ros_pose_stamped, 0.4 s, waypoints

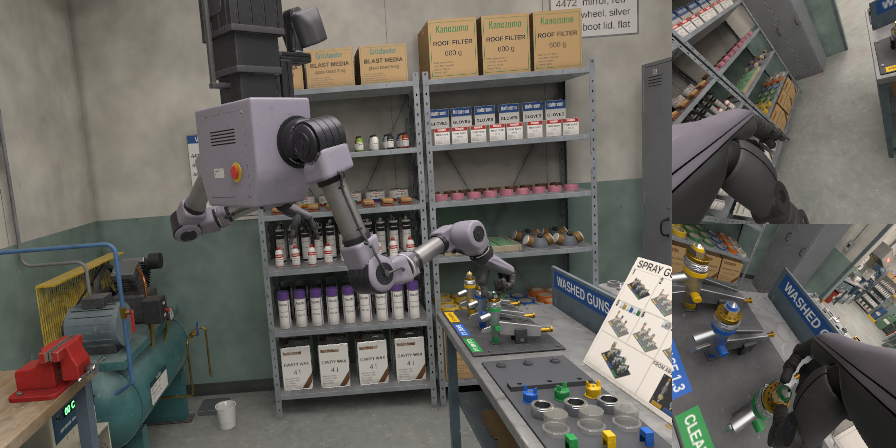R 529 -349 142, -3 -1 -100, 98 -19 -3, 14, tips 15 26 109, 23 66 110, 5 44 73, -11 40 65, -27 37 59. L 401 362 283, 0 0 -100, -100 0 0, 96, tips 15 12 123, 26 -105 124, 5 -106 125, -16 -106 122, -40 -102 103. Base. Camera -763 -1224 583, 63 76 -13, 76 -65 -8
right_pose: {position: {x: 0.5292, y: -0.3492, z: 0.1416}, orientation: {x: -0.771, y: -0.637, z: 0.014, w: 0.005}}
right_gripper: {position: 0.0136}
right_thumb: {thumb_x: 0.0151, thumb_y: 0.0262, thumb_z: 0.1088}
right_index: {index_x: 0.0226, index_y: 0.0660, index_z: 0.1097}
right_middle: {middle_x: 0.0050, middle_y: 0.0436, middle_z: 0.0732}
right_ring: {ring_x: -0.0113, ring_y: 0.0399, ring_z: 0.0649}
right_little: {little_x: -0.0270, little_y: 0.0374, little_z: 0.0586}
left_pose: {position: {x: 0.4005, y: 0.3619, z: 0.2826}, orientation: {x: 0.707, y: -0.707, z: 0.000, w: 0.001}}
left_gripper: {position: 0.0960}
left_thumb: {thumb_x: 0.0150, thumb_y: 0.0120, thumb_z: 0.1231}
left_index: {index_x: 0.0259, index_y: -0.1054, index_z: 0.1244}
left_middle: {middle_x: 0.0050, middle_y: -0.1062, middle_z: 0.1253}
left_ring: {ring_x: -0.0161, ring_y: -0.1063, ring_z: 0.1217}
left_little: {little_x: -0.0397, little_y: -0.1020, little_z: 0.1032}
base: {forward: 0.0000, left: 0.0000, turn_left: 0.000}

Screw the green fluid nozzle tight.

right_pose: {position: {x: 0.5329, y: -0.3474, z: 0.1415}, orientation: {x: -0.450, y: -0.893, z: 0.012, w: 0.006}}
right_gripper: {position: 0.0137}
right_thumb: {thumb_x: 0.0152, thumb_y: 0.0263, thumb_z: 0.1089}
right_index: {index_x: 0.0223, index_y: 0.0660, index_z: 0.1090}
right_middle: {middle_x: 0.0050, middle_y: 0.0437, middle_z: 0.0734}
right_ring: {ring_x: -0.0113, ring_y: 0.0399, ring_z: 0.0662}
right_little: {little_x: -0.0273, little_y: 0.0374, little_z: 0.0590}
left_pose: {position: {x: 0.4007, y: 0.3622, z: 0.2827}, orientation: {x: 0.707, y: -0.707, z: 0.000, w: 0.000}}
base: {forward: 0.0002, left: 0.0003, turn_left: 0.000}
